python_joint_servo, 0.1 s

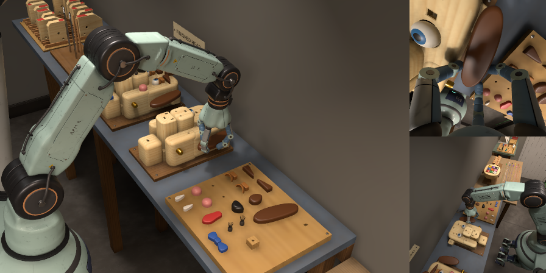R joints -9 25 88 4 64 88, 495 99 79, -10 7 -99, 14 -99 -8, 45, tips 0 -38 147, 22 15 144, -22 16 145. Torso joints 275. Base. Camera -16 -933 957, 35 73 -59, 91 -42 2
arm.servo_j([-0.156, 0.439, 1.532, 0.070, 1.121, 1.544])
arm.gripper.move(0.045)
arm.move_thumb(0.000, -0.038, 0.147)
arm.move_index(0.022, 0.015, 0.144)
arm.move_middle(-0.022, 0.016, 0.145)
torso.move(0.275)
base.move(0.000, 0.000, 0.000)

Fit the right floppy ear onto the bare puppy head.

arm.servo_j([-0.155, 0.439, 1.535, 0.070, 1.118, 1.544])
arm.gripper.move(0.030)
arm.move_thumb(0.000, -0.019, 0.142)
arm.move_index(0.019, 0.004, 0.141)
arm.move_middle(-0.019, 0.002, 0.140)
